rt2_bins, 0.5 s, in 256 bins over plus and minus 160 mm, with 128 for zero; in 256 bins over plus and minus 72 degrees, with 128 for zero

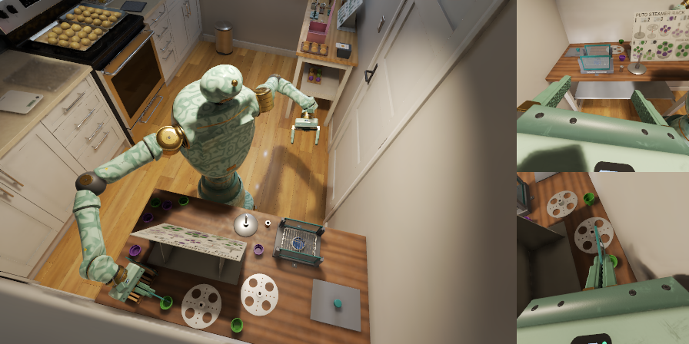R 488 -569 170, 59 36 -72, 52 -85 0, 3. L 312 336 259, 66 -66 -35, -75 -61 -27, 110. Base. Camera 776 -384 1164, -41 38 -83, 60 80 7

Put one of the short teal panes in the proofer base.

0 196 192 152 128 129 118 255 128 128 128 128 128 128 0 128 128 128
